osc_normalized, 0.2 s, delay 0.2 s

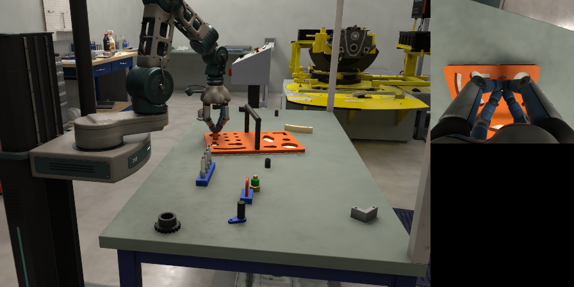R 346 345 63, 1 0 -100, 48 88 1, 2, tips 0 -12 157, 11 0 157, 0 10 157, -11 0 157. Base. Camera 613 -1022 436, -18 94 -30, 98 19 0

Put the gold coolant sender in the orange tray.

[0.000, 0.001, -0.027, 0.000, 0.000, 0.000, 1.00, 0.000, 0.000, 0.000, 0.000, 0.000, 0.000, 0.000, 0.000, 0.000, 0.000, 0.000, 0.000, 0.000, 0.000, 0.000]
